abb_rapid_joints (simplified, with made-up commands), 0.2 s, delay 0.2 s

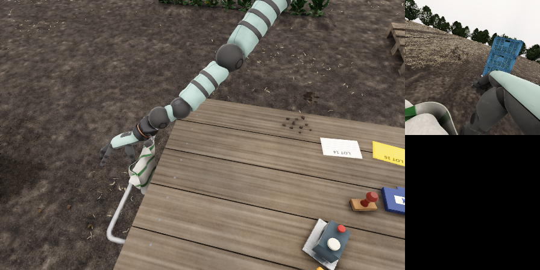R joints 35 48 30 19 -20 32, 611 -505 841, 45 -18 -88, 20 -94 29, 95, tips 15 -8 124, 26 102 126, 5 101 127, -15 99 124, -38 94 107. Torso joints 272. Camera 1002 -68 1606, -60 -17 -78, -24 97 -3
MoveAbsJ [34.9,47.6,29.6,18.8,-19.6,31.6], v10, fine, tool0;
g_MoveTo 94.7;
Set_thumb [14.8,-8.3,124.0];
Set_index [25.6,101.9,125.6];
Set_middle [5.0,100.8,127.3];
Set_ring [-15.4,99.1,123.8];
Set_little [-38.0,94.1,107.1];
Set_torso [272.3];

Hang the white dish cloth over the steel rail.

MoveAbsJ [35.6,46.3,34.7,18.3,-23.7,29.9], v150, fine, tool0;
g_MoveTo 96.0;
Set_thumb [14.8,-11.9,122.9];
Set_index [26.0,106.0,124.8];
Set_middle [5.0,106.2,125.8];
Set_ring [-16.3,106.6,121.2];
Set_little [-39.7,102.3,102.7];
